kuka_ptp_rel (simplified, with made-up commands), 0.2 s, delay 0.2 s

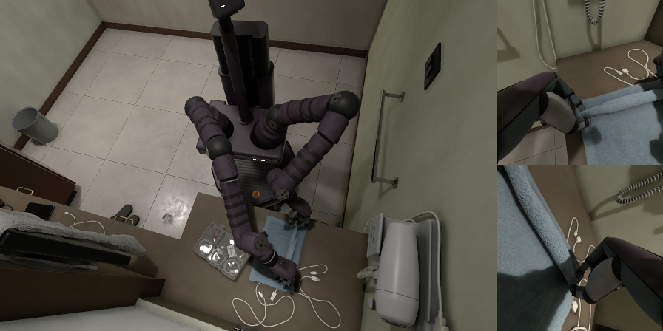R joints -46 76 -33 57 -109 -33 61, 714 319 27, 50 5 -87, -6 100 2, 1, tips 12 23 140, 16 40 140, 7 38 65, -9 37 57, -23 36 52. L joints 66 25 70 128 79 -70 -22, 497 339 31, 47 -4 -88, -3 -100 3, 0, tips 16 -29 140, 15 -47 141, 7 -38 66, -9 -36 58, -23 -36 52. Torso joints 372. Camera 743 312 1176, -39 -18 -90, -20 97 -11

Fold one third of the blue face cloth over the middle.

R: GRIP(11.2)
R: SET_thumb({thumb_x -0.5, thumb_y -4.8, thumb_z 0.2})
R: SET_index({index_x -0.6, index_y 10.2, index_z 0.2})
R: SET_middle({middle_x 0.0, middle_y 0.5, middle_z 2.4})
R: SET_ring({ring_x 0.0, ring_y -3.0, ring_z 6.1})
R: SET_little({little_x 0.5, little_y -1.8, little_z 5.3})
L: GRIP(12.0)
L: SET_thumb({thumb_x -0.5, thumb_y 7.3, thumb_z 1.3})
L: SET_index({index_x -0.5, index_y -10.3, index_z 1.3})
L: SET_middle({middle_x 0.8, middle_y 0.2, middle_z 5.2})
L: SET_ring({ring_x 0.1, ring_y 0.2, ring_z 3.9})
L: SET_little({little_x -0.1, little_y 0.7, little_z 3.0})
